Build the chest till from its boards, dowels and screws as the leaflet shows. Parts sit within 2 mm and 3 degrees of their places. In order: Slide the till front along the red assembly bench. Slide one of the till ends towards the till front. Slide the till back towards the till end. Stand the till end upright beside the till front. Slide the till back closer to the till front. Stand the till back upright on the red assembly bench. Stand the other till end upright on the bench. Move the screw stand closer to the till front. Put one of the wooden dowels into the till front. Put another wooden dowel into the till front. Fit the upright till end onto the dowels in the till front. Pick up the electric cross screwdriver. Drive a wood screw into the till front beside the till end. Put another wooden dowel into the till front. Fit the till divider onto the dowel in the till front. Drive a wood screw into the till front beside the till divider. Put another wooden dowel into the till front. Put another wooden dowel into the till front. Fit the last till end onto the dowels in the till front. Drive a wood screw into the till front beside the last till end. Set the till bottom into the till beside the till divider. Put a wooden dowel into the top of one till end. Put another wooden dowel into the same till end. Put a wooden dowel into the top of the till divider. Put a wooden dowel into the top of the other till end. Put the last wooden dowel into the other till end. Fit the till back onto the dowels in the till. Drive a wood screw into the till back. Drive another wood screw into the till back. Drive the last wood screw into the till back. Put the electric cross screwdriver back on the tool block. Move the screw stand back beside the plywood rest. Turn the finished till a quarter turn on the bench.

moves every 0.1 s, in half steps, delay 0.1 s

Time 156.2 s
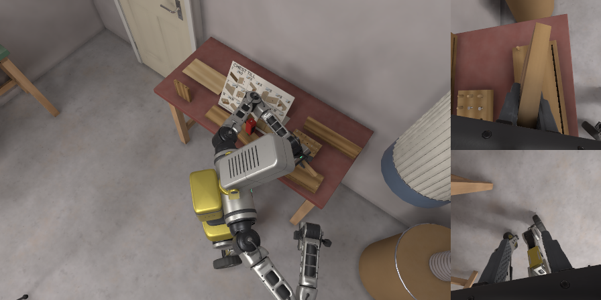C565 R579845297500600500484500401045e552791228 L603861401551586493423542453018e537807461

R501508462 L542486476570536498500
R501506484 L538482475570536502500
L537478473570534506500
L533472473571532513500
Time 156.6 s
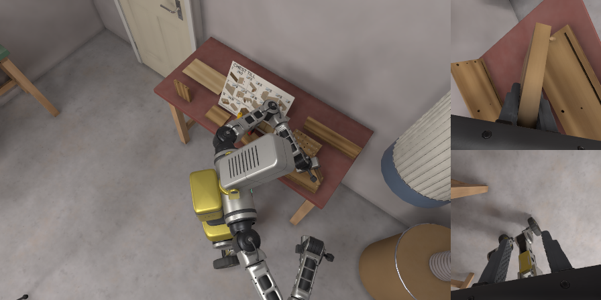C565 R580846290500600500484500401045e547790225 L613858395553581525416554504018e556802444

L529470473571530519500
L525476472566528522500
L521488470560524524500e537476403
L517514471550518523500e524496410
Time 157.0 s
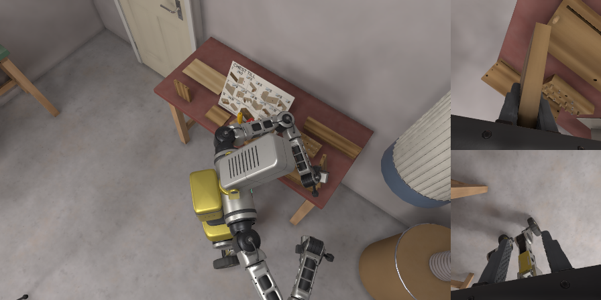C565 R580846290500600500484500401045e547790226 L619853389551568553416527546018e567796422

R500500500 L512536477541514518500e513516421
L506542482527510513500
L501532488513504507500
L499518494506502505500
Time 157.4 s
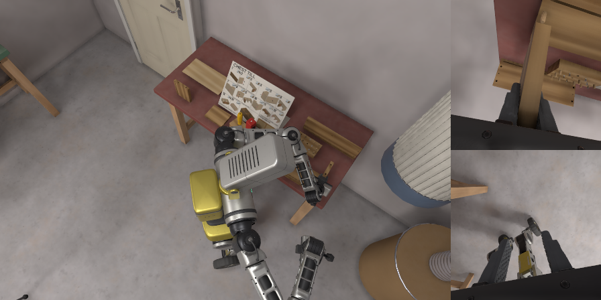C565 R580846290500600500484500401045e547790226 L622860384548558566418502558018e569800408

hold
L500500500
hold
hold
L500504500502500498500
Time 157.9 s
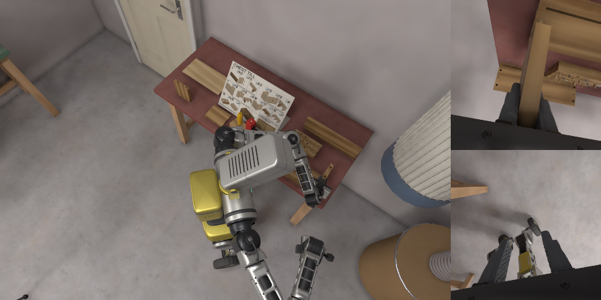C565 R580846290500600500484500401045e547790226 L621861384548558566419500558018e569800408

L500510500
L500518500502500500500
L500524498502500500500
L498522498
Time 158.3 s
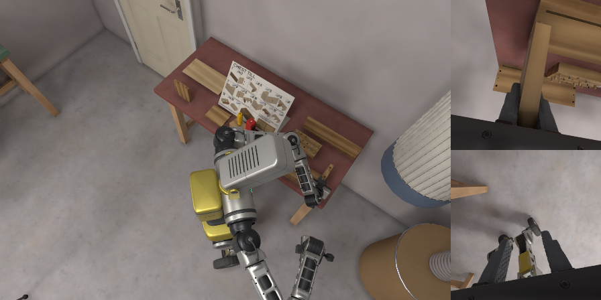C565 R580846290500600500484500401045e547790226 L622864384548557567419500558018e568803406

L498518500
L500512502
L500510500
hold
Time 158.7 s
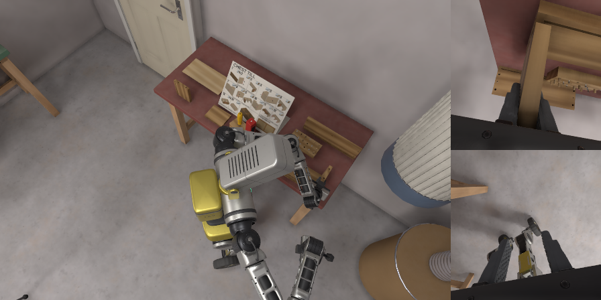C565 R580846290500600500484500401045e547790226 L621867384548556567419500558018e568805405

hold
L500512500
L500516500
L500516502
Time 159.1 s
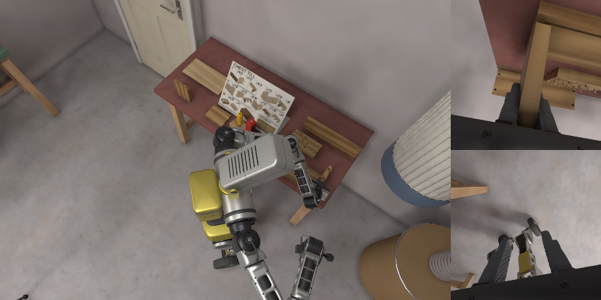C565 R579846290500600500484500401045e547790226 L621867384548556568419500558018e568805405

L500516502
L500514502
L500512502498500502514
hold
L502506502500500500500
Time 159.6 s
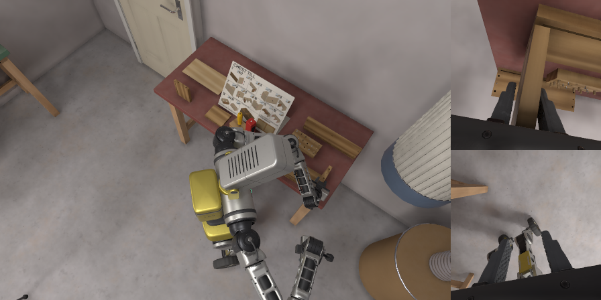C565 R580847290500600500484500401045e547790226 L621869384548557567419500558032e568806405

hold
hold
L500498500491500507500
L500496500479500514500
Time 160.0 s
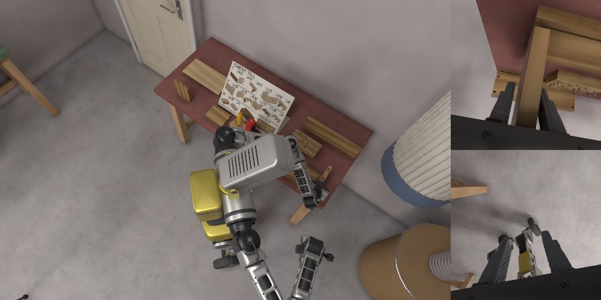C565 R580846290500600500484500401045e547790226 L621869384547558566419500558032e568806405

L502496504466500525500
L504496504455500534500
L507498509449500535500
L509502513446500537500
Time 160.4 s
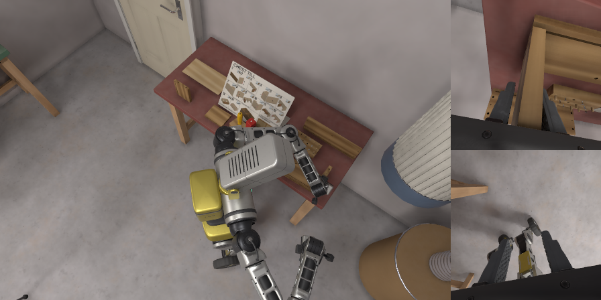C565 R580846290500600500484500401045e547790226 L622868385533583546419500558032e567802415

L512512517448500537500
L514520517451500536500
L511528513459500528500
L505530509472500520500
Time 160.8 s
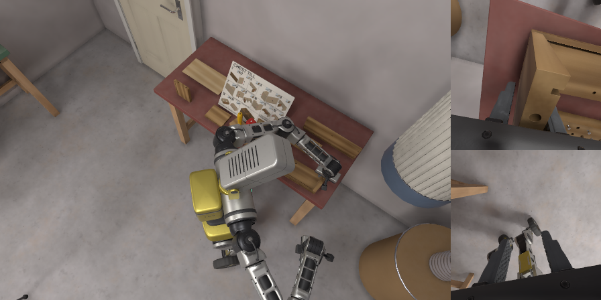C565 R580846290500600500484500401045e547790226 L625872389505600507419500558032e564805425

L502530504485500509500
L500530502496500502500
L499538506502500502500
L499544508
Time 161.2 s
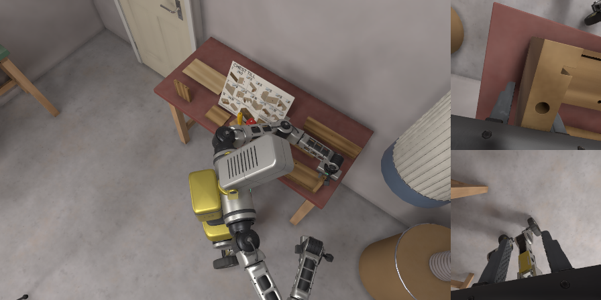C565 R579846290500600500484500401045e547790226 L625874388501600499419502558032e564807424

L499548508
L499548508
L499548510
hold
hold
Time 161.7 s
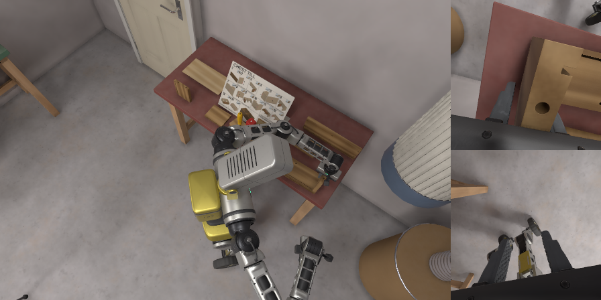C565 R579846290500600500484500401045e547790226 L626875388502600499419502558032e564808424

L499550510
L499554510
L497556510
L497558512
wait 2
